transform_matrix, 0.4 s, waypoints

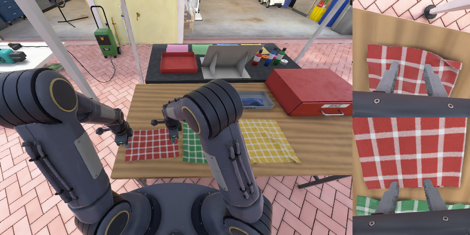R 415 18 52, -1 0 -100, 99 14 -1, 41. L 383 262 52, 0 0 -100, 99 13 0, 41. Base. Head 0 52. Camera 48 1 693, 62 0 -78, 0 -100 0
right matrix: -0.137 0.991 -0.007 0.415 0.991 0.137 -0.004 0.018 -0.003 -0.007 -1.000 0.052; gripper: 0.041
left matrix: -0.129 0.992 0.004 0.383 0.992 0.129 0.000 0.262 0.000 0.004 -1.000 0.052; gripper: 0.041
base: 0.000 0.000 0.000
head: -0.001 0.900

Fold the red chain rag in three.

right matrix: -0.095 0.995 0.015 0.416 0.996 0.095 -0.003 0.017 -0.004 0.015 -1.000 0.022
left matrix: -0.099 0.995 0.015 0.391 0.995 0.099 -0.001 0.261 -0.003 0.015 -1.000 0.022
